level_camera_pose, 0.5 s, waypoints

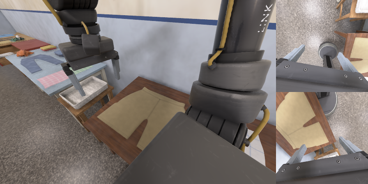R -118 179 235, 0 100 0, -73 0 -68, 110. L -545 200 75, 0 100 0, 73 0 68, 110. Base. Head -43 43. Camera 722, 0 68 73, 100 0 0
R471545309500600500427500432110 L364550269500600500573500568110 B500500500 E500500

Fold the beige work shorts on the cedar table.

B500500455 E501500
